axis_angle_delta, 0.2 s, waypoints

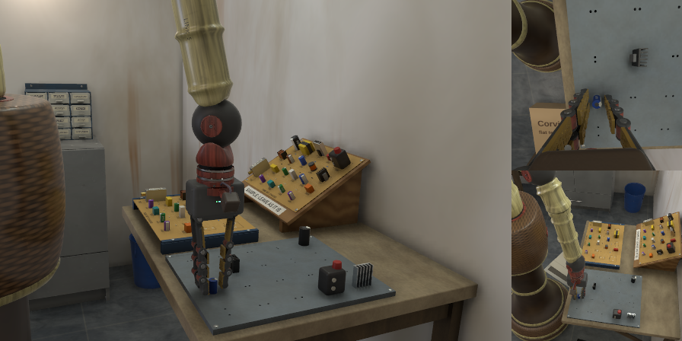R 331 -369 28, 0 0 -100, 95 -31 -1, 27. Camera -152 -984 412, 67 71 -23, 73 -68 4

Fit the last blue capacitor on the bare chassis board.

position: 0.0 0.0 -0.3; rotation: -0.77 -0.64 0.00 0.1; gripper: 0.8
